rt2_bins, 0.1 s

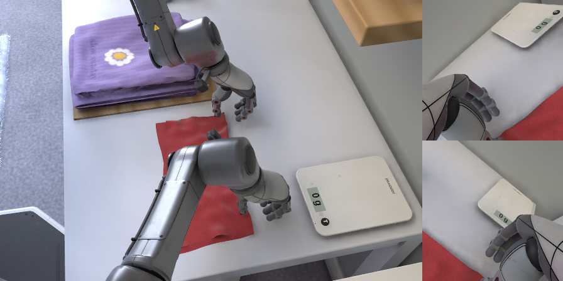R 740 -141 57, -17 -1 -99, 98 6 -17, 33, tips 15 26 135, 25 75 136, 6 75 135, -11 76 131. L 740 114 56, -18 2 -98, -98 9 18, 34, tips 14 -26 134, 25 -75 136, 6 -76 136, -11 -76 131. Base. Camera 559 -537 868, 12 58 -81, 98 -19 2

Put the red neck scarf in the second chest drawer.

0 126 128 133 128 126 140 130 127 126 128 128 131 128 128 131 128 128 131 128 124 128 133 128 126 115 129 128 130 128 128 126 128 128 126 128 128 126 128 128 128 128
